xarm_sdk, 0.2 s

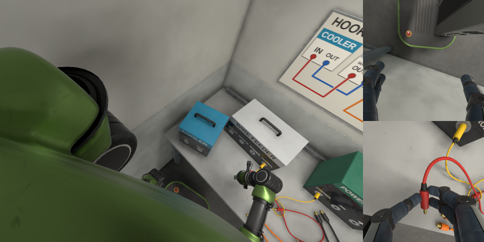R 359 -196 973, 21 -22 -95, 27 -93 27, 9, tips 0 -11 144, 12 15 146, -12 14 147. L 36 215 765, -2 0 -100, -100 0 2, 126, tips 0 75 145, 12 -74 147, -12 -74 147. Base. Head 32 61. Camera 86 35 1829, 41 26 -87, 53 -85 0
right.set_servo_cartesian([358.6, -196.5, 973.4, 164.4, -7.6, 18.2])
right.set_gripper_position(58)
right.move_thumb(0.0, -11.1, 143.8)
right.move_index(11.5, 15.1, 146.2)
right.move_middle(-11.5, 14.1, 146.8)
left.set_servo_cartesian([35.7, 215.5, 765.0, 178.8, -0.2, -90.1])
left.set_gripper_position(850)
left.move_thumb(0.0, 75.2, 145.4)
left.move_index(11.5, -74.1, 146.5)
left.move_middle(-11.5, -74.1, 146.5)
base.move(0.0, 0.0, 0.0)
head.move(32.3, 61.0)

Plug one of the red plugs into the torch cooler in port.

right.set_servo_cartesian([356.5, -169.5, 973.3, 162.8, -7.3, 29.9])
right.set_gripper_position(0)
right.move_thumb(0.0, 15.9, 127.8)
right.move_index(11.5, -9.1, 135.0)
right.move_middle(-11.5, -12.9, 132.8)
left.set_servo_cartesian([35.7, 215.5, 765.0, 178.7, -0.2, -90.1])
